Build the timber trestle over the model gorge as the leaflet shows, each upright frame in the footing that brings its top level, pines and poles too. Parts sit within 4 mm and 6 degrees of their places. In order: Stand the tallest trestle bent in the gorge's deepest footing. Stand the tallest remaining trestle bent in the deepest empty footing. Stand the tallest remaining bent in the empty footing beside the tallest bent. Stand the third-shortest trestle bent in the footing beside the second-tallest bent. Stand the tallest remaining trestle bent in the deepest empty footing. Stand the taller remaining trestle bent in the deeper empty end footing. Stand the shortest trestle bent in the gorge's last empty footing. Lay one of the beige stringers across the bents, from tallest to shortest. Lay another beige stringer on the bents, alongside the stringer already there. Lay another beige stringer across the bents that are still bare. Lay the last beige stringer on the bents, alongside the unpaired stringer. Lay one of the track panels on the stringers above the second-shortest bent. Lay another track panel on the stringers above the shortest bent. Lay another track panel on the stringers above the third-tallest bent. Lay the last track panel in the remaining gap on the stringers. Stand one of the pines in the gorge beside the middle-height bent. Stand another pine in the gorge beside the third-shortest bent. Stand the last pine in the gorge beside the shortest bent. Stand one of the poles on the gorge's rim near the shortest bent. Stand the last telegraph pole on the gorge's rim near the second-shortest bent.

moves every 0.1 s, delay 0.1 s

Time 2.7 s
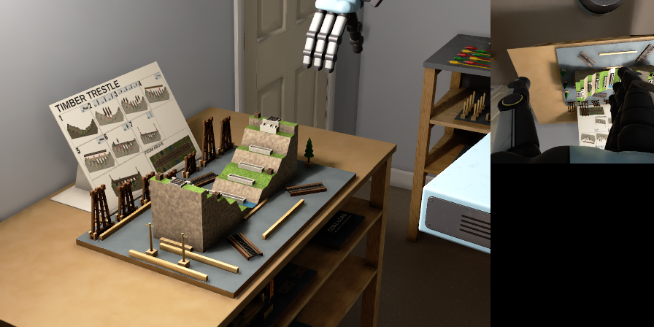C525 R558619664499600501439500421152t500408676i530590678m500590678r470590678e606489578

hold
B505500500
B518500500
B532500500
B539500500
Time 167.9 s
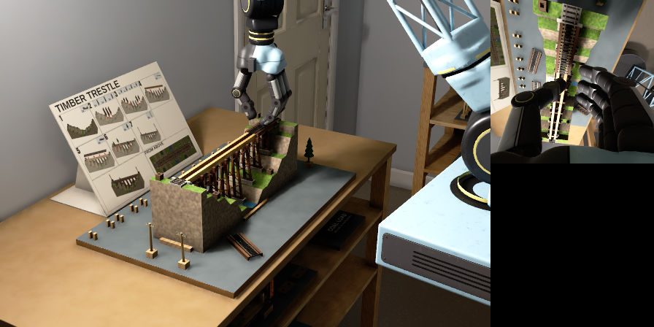C525 R510654651498600501594502465020t500477676i530520678m500520678r470521678e550519566

R493517451500485500500
R494516452500484500500
R494517452499483500500
R494517452499483500500
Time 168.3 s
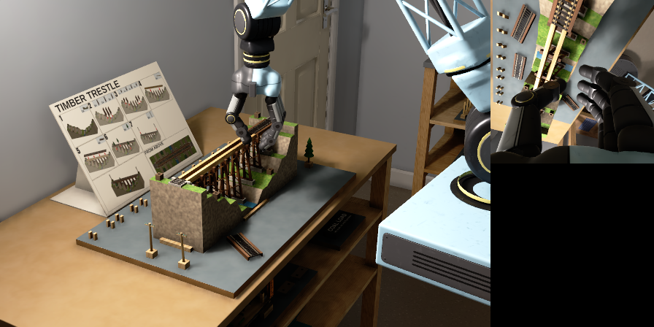C525 R507661630499600501599501488020t500477676i530520678m500520678r470521678e553515557

R494517451500483499500
R494517451500483500500
R493517451499484500500
R494518453499484500500
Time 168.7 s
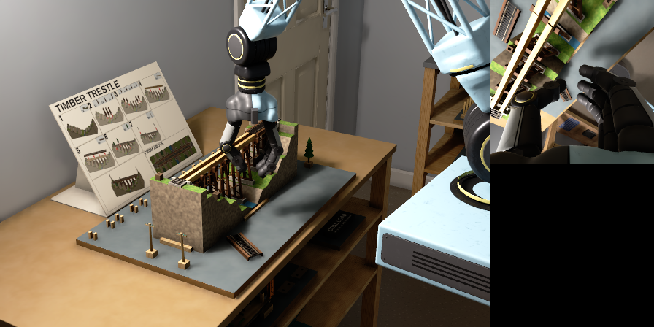C525 R504669608499600501599501514020t500477676i530520678m500520678r470521678e554513551

R494521454500485500500
R495525457500486500500
R496530464499487500500e486508501
R497532473499489500500e483512507
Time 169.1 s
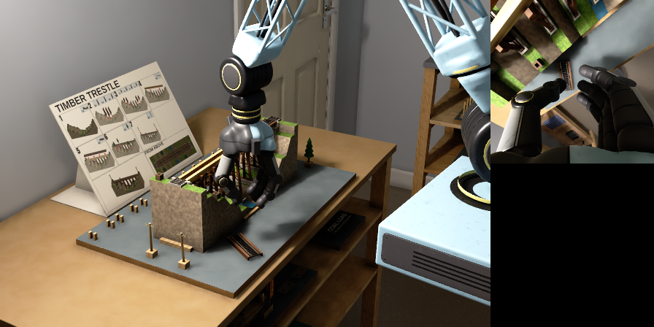C525 R502679589500600501593500535020t500477676i530520678m500520678r470521678e551514545

R497532483500491500500
R498528490500493500500
R500523496499495501500
R501515499
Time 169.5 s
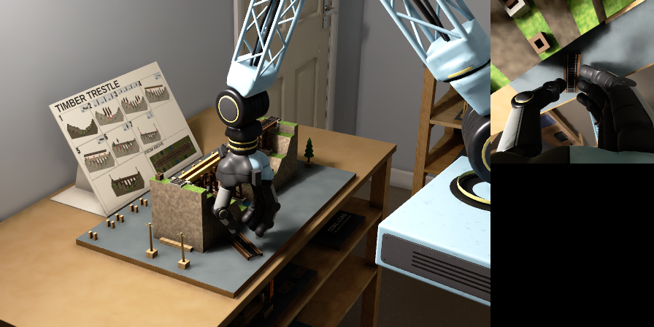C525 R501692582500600501588500547020t500477676i530520678m500520678r470521678e543520548

R501506500
R500501499500500500500
hold
R500500501
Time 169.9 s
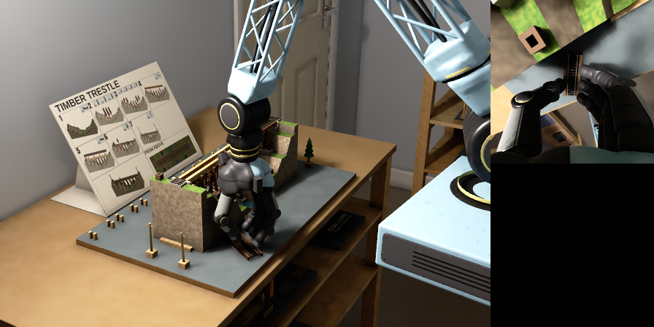C525 R501695582499600500588500548020t500477676i530520678m500520678r470521678e541522551

hold
hold
R501502501
R501504502
R501506502
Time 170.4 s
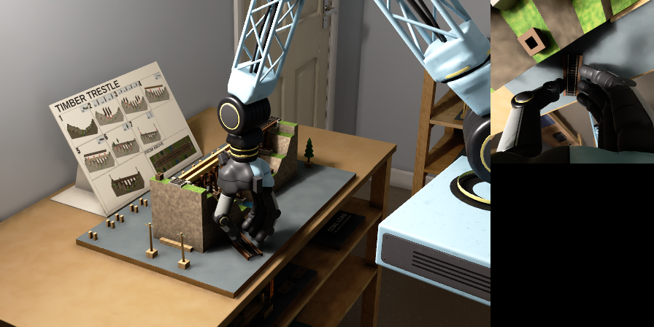C525 R501695582499600500588500548020t500477676i530520678m500520678r470521678e541522551

R500507501
R500506500
R500505500
hold
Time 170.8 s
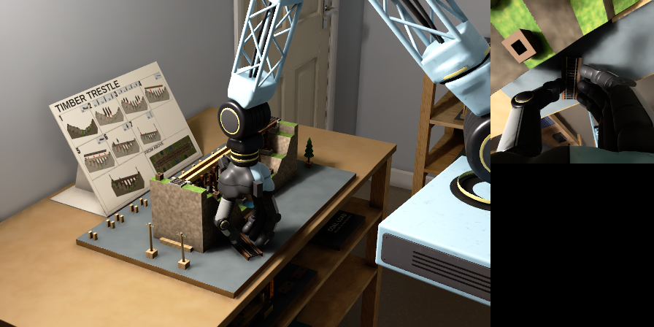C525 R501698583499600500588500548020t500477676i530520678m500520678r470521678e539524552

R500501500
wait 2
Rt500503500i500497500m500497500r500496500
Rt500505500i500495500m500495500r500495500
Rr500495500
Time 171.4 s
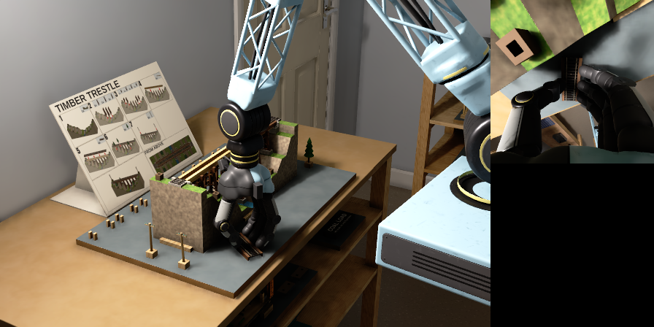C525 R501699583499600500588500548018t500478676i530519678m500519678r470519678e538524553

Rt500505500i500495500m500495500r500495500
Rt500501500i500499500m500499500r500499500
Rt500503498i500498499m500498499r500498499
Rt500504498
hold
R500496500
R500490500500501500500
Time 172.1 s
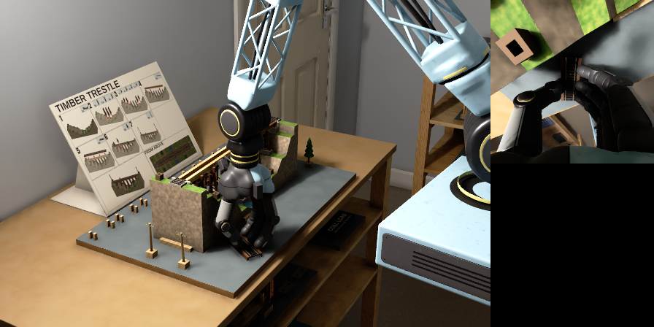C525 R501699583499600500588500548013t500480676i530516678m500516678r470516678e538524553

R501482500500504500500
R501474500500508500500
R500468500500512500500
R499464500500515500500
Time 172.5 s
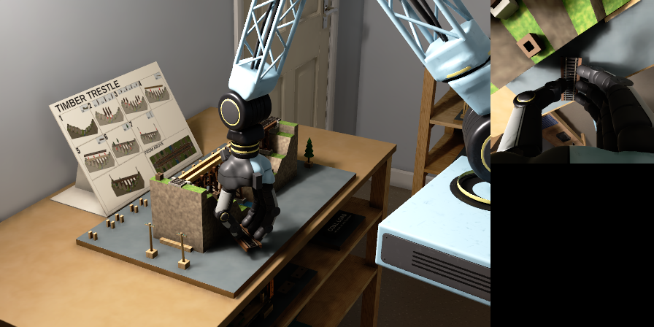C525 R501692583499600500591501542013t500480676i530516678m500516678r470516678e543520549

R499462500500516500500
R498462501500517499500
R495463503500518499500
R492466505500518499500
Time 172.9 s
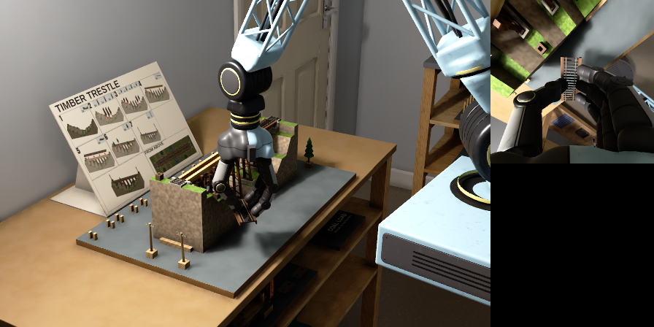C525 R501675583499600500598501520013t500480676i530516678m500516678r470516678e553512540

R488468508500518499500
R485471511500518499500
R479475514500518500500
R475482517500517500500
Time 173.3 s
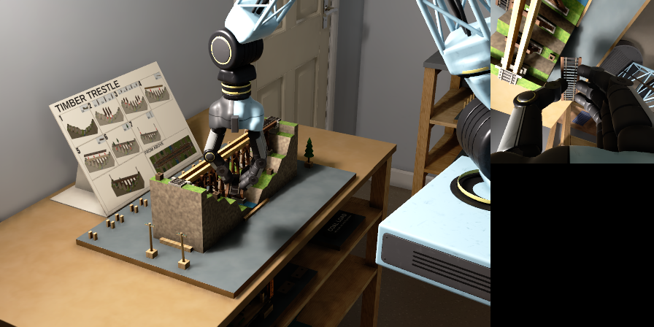C525 R496661586499600500600501492013t500480676i530516678m500516678r470516678e559509535

R471488520500517500500
R468493523501518500500
R469497522501517500500
R471500520500514500500
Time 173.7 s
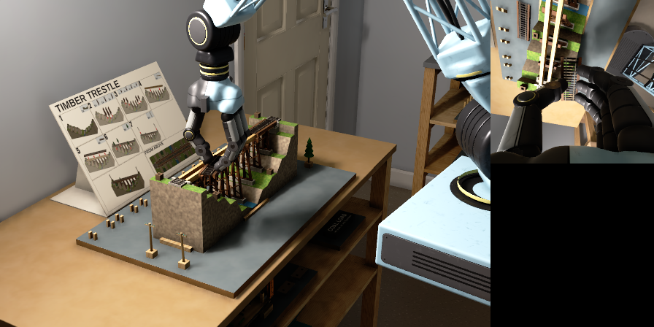C525 R484655594499600500594501466013t500480676i530516678m500516678r470516678e551513534

R477505516500510500500e479514508
R486511510500507500500e484511507
R494511505500504501500
R498506501
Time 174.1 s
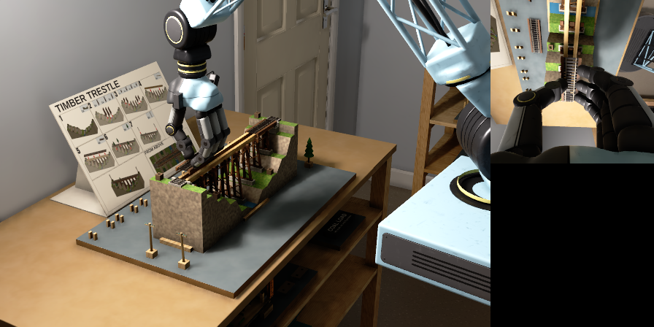C525 R474657601500600500587500451013t500480676i530516678m500516678r470516678e541520536

hold
hold
hold
R502501501
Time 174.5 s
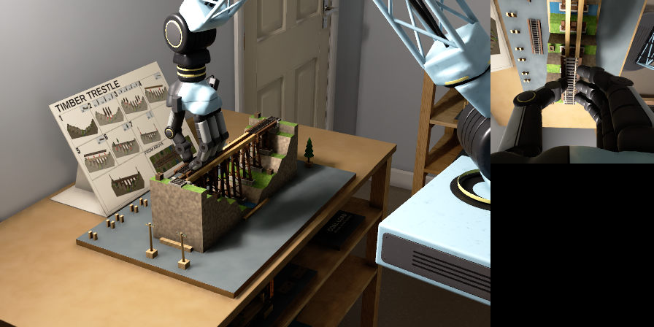C525 R474658601499600500586501450013t500480676i530516678m500516678r470516678e540520537

R503503501
R502504501501500501500
R500505500
R500504499500500500500
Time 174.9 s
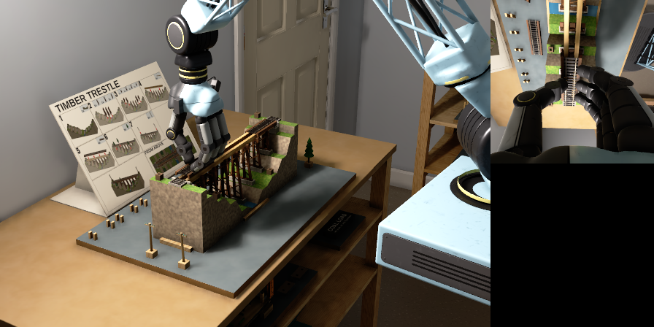C525 R474660602499600500586501450013t500480676i530516678m500516678r470516678e540520537

R500504499
R499504500
R500503500
hold
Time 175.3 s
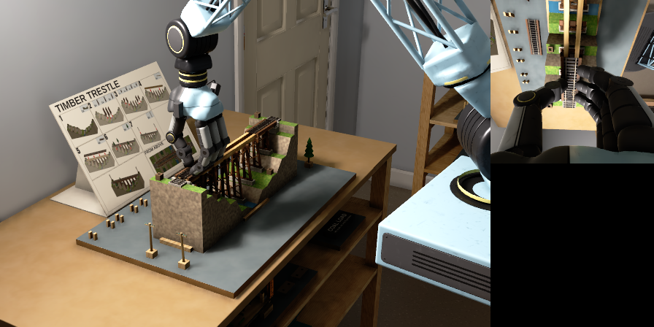C525 R474661601499600500586501450013t500480676i530516678m500516678r470516678e539521537

hold
R500500500
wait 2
Rt500503498i500500499m500499499r500499499
Rt500500499i500502500m500502500r500502500
Rt500498500i500504500m500504500r500504500
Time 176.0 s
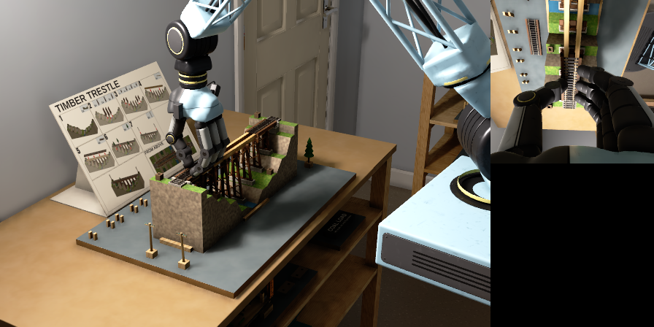C525 R474662601499600500586501450013t500480676i530517678m500516678r470516678e539521537

Rt500497500m500504500r500504500
hold
Rm500501500r500501500
hold
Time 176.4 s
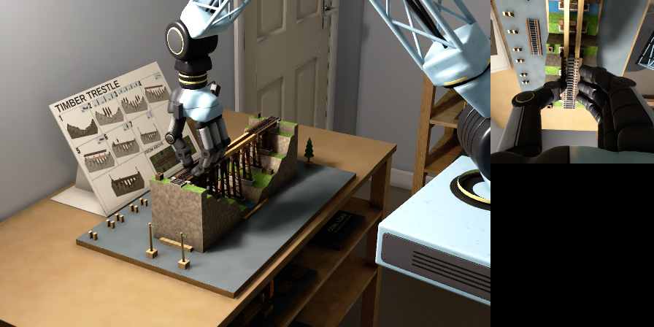C525 R474662601499600500586501450020t500478676i530520678m500520678r470520678e539521537

hold
R500499500
R500498500
R501492500
R501485501500498500500
R500480504500491500500
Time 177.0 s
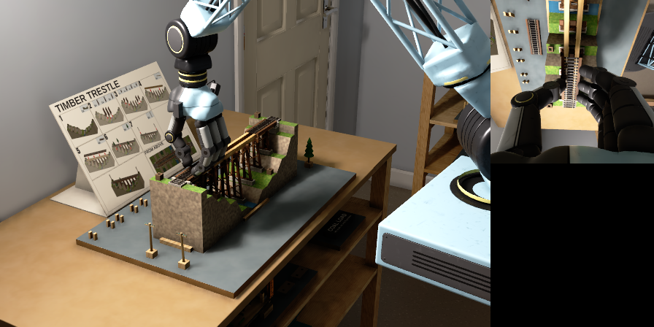C525 R474661601499600500586501450020t500477676i530520678m500521678r470521678e540521537

R500479508500485500500
R500484514500483500500
R500491519500482500500
R500497522500482500500
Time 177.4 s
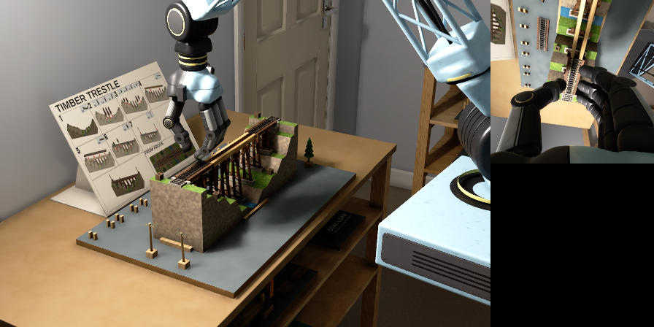C525 R474652605498600500594502467020t500477676i530520678m500521678r470521678e544518539

R499501521500482500500
R500504521500481500500
R500505520500481500500
R500506519500482500500
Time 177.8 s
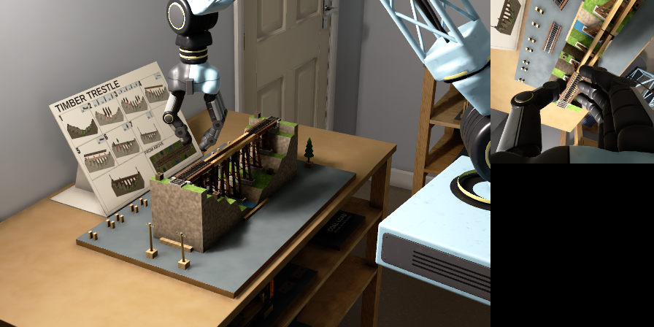C525 R474652614499600500600501495020t500477676i530520678m500521678r470521678e544519547

R500505518500482500500
R500505518500482500500
R500505518500482501500
R499505517500482501500
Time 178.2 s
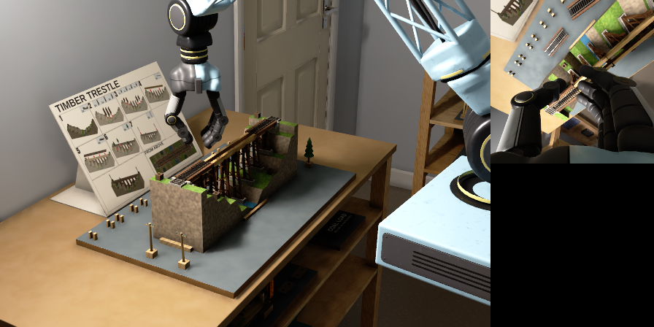C525 R474655622499600500597500522020t500477676i530520678m500521678r470521678e542521554

R500505517500482500500
R500506517500482500500
R500505516500483500500
R500503510500490500500
